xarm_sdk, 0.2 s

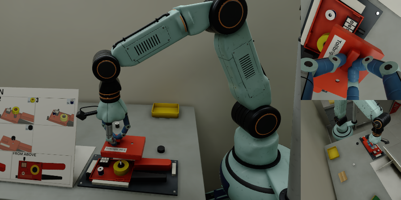R 433 139 101, 1 -1 -100, 1 -100 1, 7, tips 0 -16 145, 5 8 142, -6 8 142. Camera 237 656 508, 13 -89 -44, -99 -13 -3
arm.set_servo_cartesian([433.4, 139.1, 101.0, 179.3, -0.4, 0.8])
arm.set_gripper_position(44)
arm.move_thumb(0.0, -16.0, 145.4)
arm.move_index(5.0, 8.0, 141.9)
arm.move_middle(-5.6, 7.9, 142.2)

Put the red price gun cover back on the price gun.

arm.set_servo_cartesian([456.0, 174.2, 100.0, 179.7, -0.5, 0.8])
arm.set_gripper_position(78)
arm.move_thumb(0.0, 9.0, 130.4)
arm.move_index(-15.1, -9.0, 123.8)
arm.move_middle(14.3, -8.1, 124.0)
